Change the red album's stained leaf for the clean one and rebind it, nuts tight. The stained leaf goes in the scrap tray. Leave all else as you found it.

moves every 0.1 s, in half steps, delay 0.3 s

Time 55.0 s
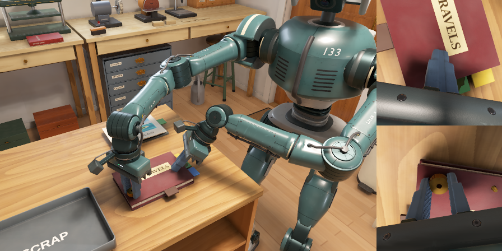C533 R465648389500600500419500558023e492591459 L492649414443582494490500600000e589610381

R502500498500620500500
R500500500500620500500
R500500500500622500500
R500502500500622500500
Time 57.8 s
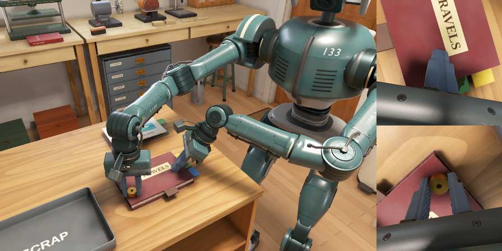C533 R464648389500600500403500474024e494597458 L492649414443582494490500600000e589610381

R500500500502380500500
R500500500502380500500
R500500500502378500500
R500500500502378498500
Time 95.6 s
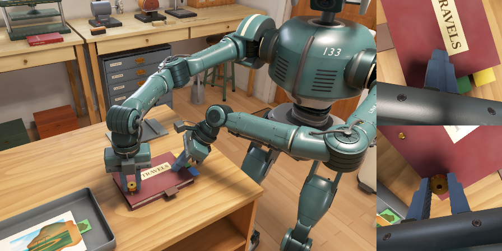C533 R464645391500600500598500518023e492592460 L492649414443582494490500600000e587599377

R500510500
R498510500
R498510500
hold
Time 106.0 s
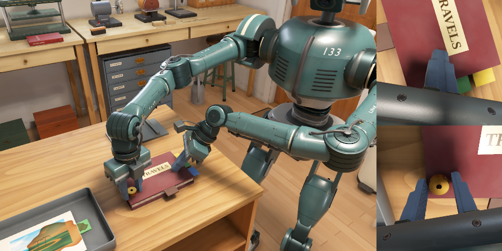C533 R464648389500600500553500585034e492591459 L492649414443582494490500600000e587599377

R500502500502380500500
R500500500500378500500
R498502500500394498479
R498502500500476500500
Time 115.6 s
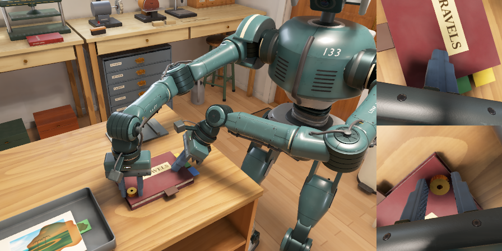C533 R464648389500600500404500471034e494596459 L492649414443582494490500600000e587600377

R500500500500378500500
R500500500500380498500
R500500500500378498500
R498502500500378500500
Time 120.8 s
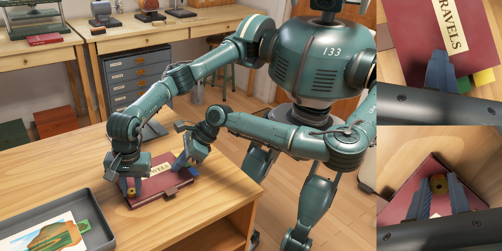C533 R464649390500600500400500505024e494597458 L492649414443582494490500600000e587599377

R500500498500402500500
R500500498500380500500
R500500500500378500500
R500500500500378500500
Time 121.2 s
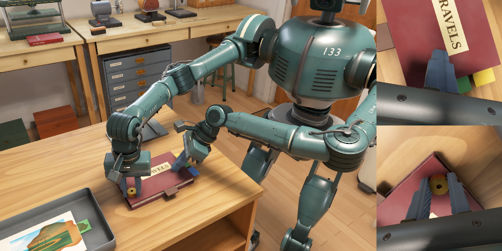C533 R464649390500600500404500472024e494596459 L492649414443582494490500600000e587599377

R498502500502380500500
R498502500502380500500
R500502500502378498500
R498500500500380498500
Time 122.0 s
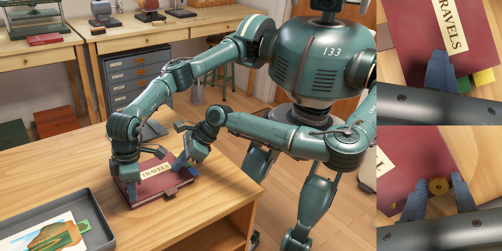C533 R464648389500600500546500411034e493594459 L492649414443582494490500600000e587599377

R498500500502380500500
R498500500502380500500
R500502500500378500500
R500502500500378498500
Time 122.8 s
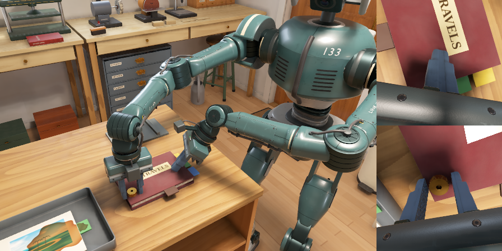C533 R464649389500600500578500562034e492592459 L492649414443582494490500600000e587599377

R498502500502380498500
R500502498502378500500
R500500500500378500500e498504498
R498502502500378498500
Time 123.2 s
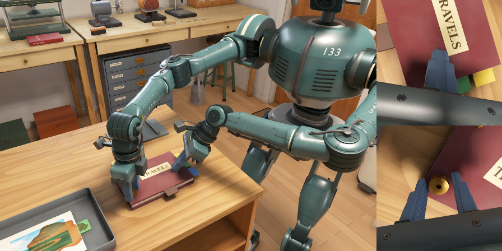C533 R464648390500600500501500600034e492591459 L492649414443582494490500600000e587599377

R500502500500396498479
R500500500500476500500
R500500498500562502500
R498500500500606500500
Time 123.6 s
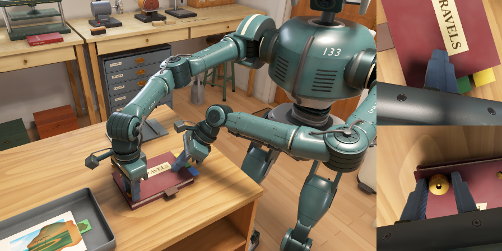C533 R464649390500600500426500567029e492591459 L492649414443582494490500600000e587599377

R498500500500616500500
R498500500500618500500
R498500500500618502500
R498500500500618502500
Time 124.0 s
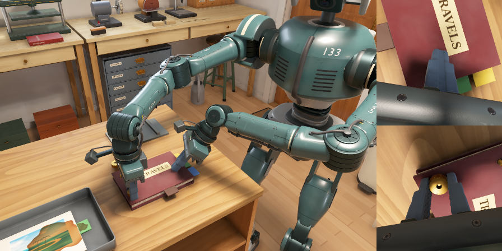C533 R464649389500600500477500597023e492592459 L492649414443582494490500600000e587599377

R498500500500618502500
R500500500500618500500
R500500500500616500500
R500500500500616500500
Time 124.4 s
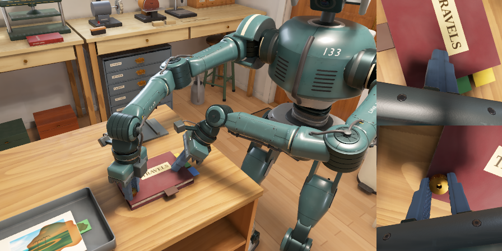C533 R464649389500600500558500581023e492592459 L492649414443582495490500600000e587599377

R500500500500618500500
R500500500500618502500
R500500500500618502500
R500500500500618502500
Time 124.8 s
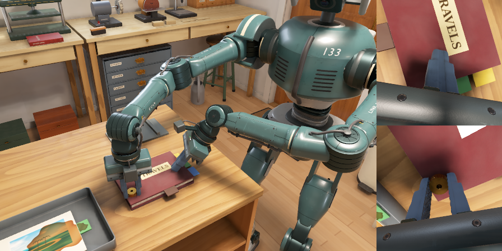C533 R464649389500600500599500510023e493592459 L492649414443582494490500600000e587599377

R500500500500618500500e504512499
R500500500500618500500
R502500500500618502500
R502500500500616502500
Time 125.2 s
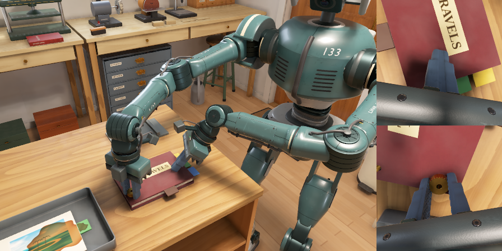C533 R464649389500600500573500432023e493594459 L492649414443582494490500600000e587599377

R502500500500616500500
R502500500500618500500
R502500500500618500500
R500500498500618500500
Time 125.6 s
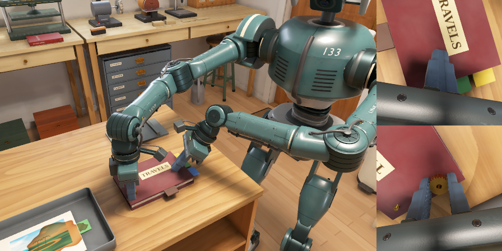C533 R464649390500600500498500400023e493595459 L492649414443582494490500600000e587599377

R498500500500610500500
R498500500500572500500
R500500500500530500500
hold
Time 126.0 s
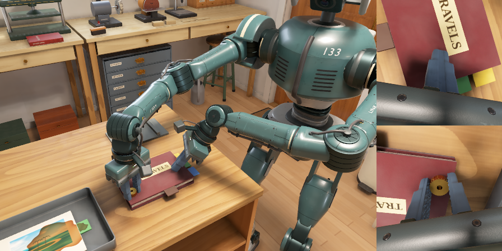C533 R464649389500600500425500434024e494596458 L492649414443582494490500600000e587599377

hold
R500500500500536500500
R500500500500572500500
R500500500500590500500
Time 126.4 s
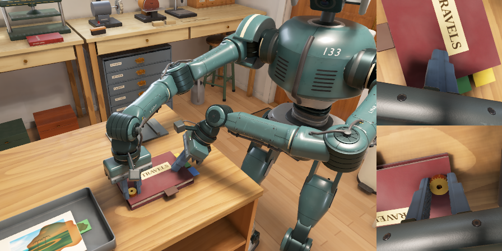C533 R464649390500600500416500446023e494596459 L492649414443582494490500600000e587599377

R500500500500586500500
R500502500500554500500
R500502500500520500500
hold
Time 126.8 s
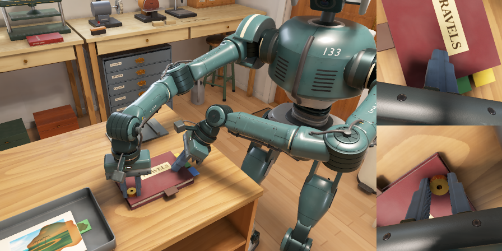C533 R464649390500600500400500496024e494597459 L492649414443582494490500600000e587599377

hold
R500502500500502500517
hold
hold
R500500498
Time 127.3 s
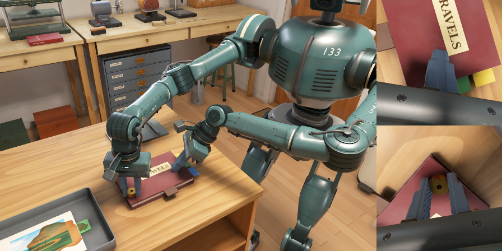C533 R464649390500600500400500504023e494597459 L492649414443582494490500600000e587599377

R500498498500496500500
R500486498500468500500
R498474500500438500500
R495468507500414500500
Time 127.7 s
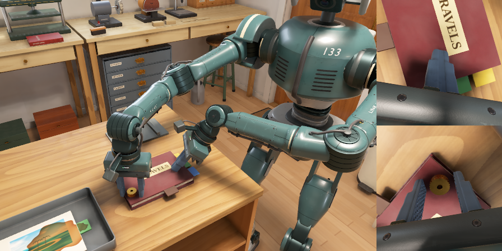C533 R464649389500600500400500505040e494597459 L492649414443582494490500600000e587599377

R490472515502400500500
R480482533502396500500
R472494550500394498500
R468500561500394498500
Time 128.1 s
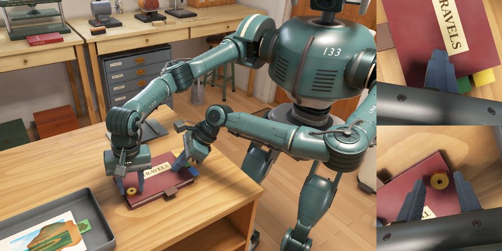C533 R464643390500600500409500458040e492594460 L492649414443582494490500600000e587599377

R468502561500396500500
R467502559502394500500
R466502561502392500500
R466500561500394498500
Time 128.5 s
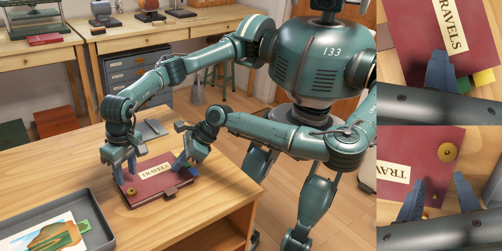C533 R457642402500600499473499404040e485594472 L492649414443582494490500600000e587599377

R466500561500394498500
R465500559502394500500
R467502557502392500500
R474512544500394498500
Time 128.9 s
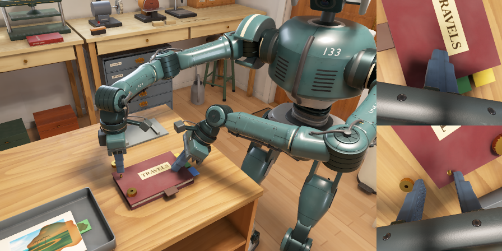C533 R451642414500600500539500408040e481593484 L492649414443582494490500600000e587599377

R482524531500398498500
R492534515500408500500
R499534504500424500500
R500522500500456500500
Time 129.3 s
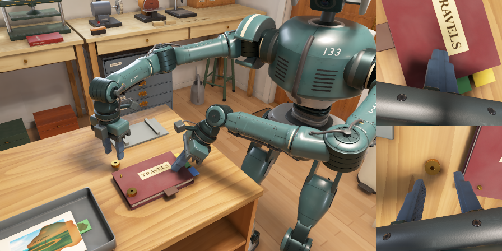C533 R445643424500600500592500462040e480592491 L492649414443582494490500600000e587599377

hold
hold
hold
R500514500500500500496
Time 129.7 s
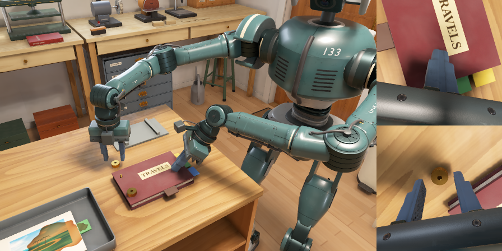C533 R445648426500600500600500506040e480594492 L492649414443582494490500600000e587599377

R500526500
R500532500
R500530500
R500518500
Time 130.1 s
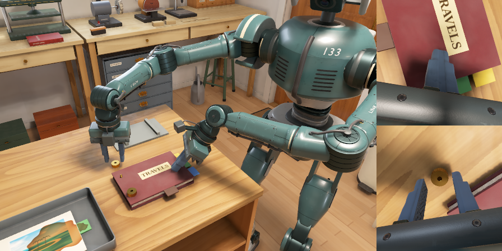C533 R445651426500600500600500506036e480595492 L492649414443582494490500600000e587599377

hold
hold
R500502500500500500477
hold
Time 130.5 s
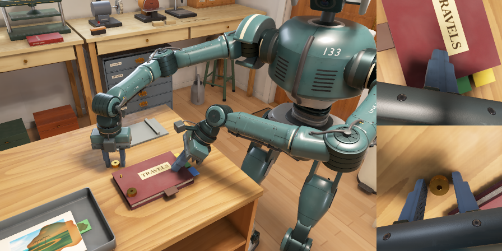C533 R445655426500600500600500506036e480596492 L492649414443582494490500600000e587599377

hold
hold
hold
hold
hold
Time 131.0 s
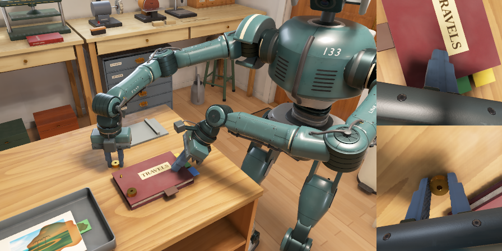C533 R445655426500600500600500506024e480596492 L492649414443582494490500600000e587599377

hold
R498482498500478500500
R498460498502452500500
R501442492502424498500
R502442484500404498500
R506460467500390498500
R510484452500386500500
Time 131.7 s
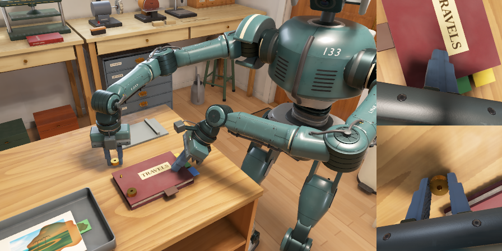C533 R445648425500600500593500537024e480593491 L492649414443582494490500600000e587599377

R513498444500386500500
R511500442500386500500
R511500442500386500500
R511502444500388500500
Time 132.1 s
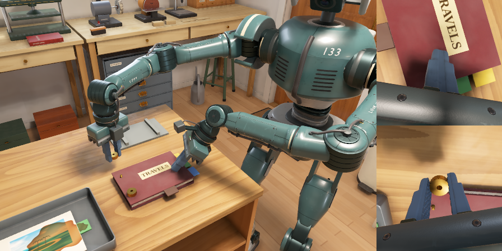C533 R446642418500600500547500588024e481590483 L492649414443582494490500600000e587599377

R509508459500414500500
R504514471500442500500
R500510486500470500500
hold
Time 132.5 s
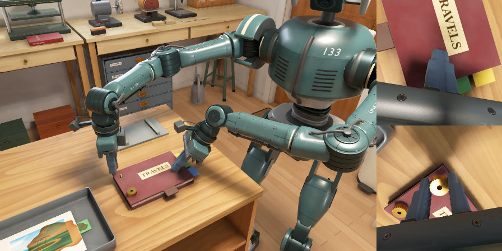C533 R449643406500600500469500595024e485589471 L492649414443582494490500600000e587599377

hold
R507502505
R516504512
R520506515
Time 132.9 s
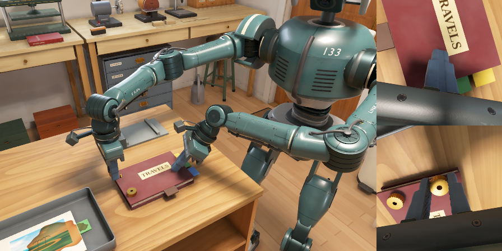C533 R449644404500600500451500587024e486589469 L492649414443582494490500600000e587599377

R518506514
R511506507
R504506501
R500508500
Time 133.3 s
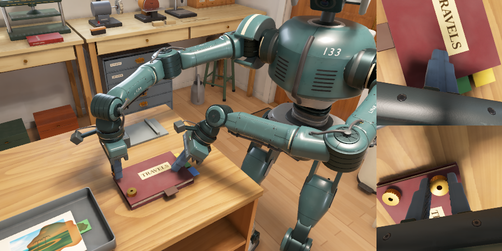C533 R452645406500600500452500588024e484590475 L492649414443582494490500600000e587599377

R498510500
R498510500
R500510500
hold
